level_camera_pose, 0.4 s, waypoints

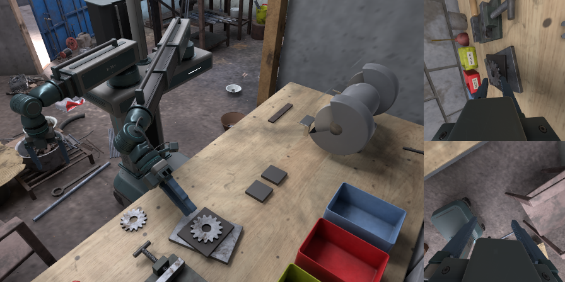R -563 722 765, 0 100 0, -94 0 -33, 80. L -61 611 474, 65 53 -54, -41 85 34, 28. Camera 1568, 0 63 77, 100 0 0
R359681441500600500406500467080 L485653369565553446459585534028

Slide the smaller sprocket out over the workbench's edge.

L484647370570544443466590527028
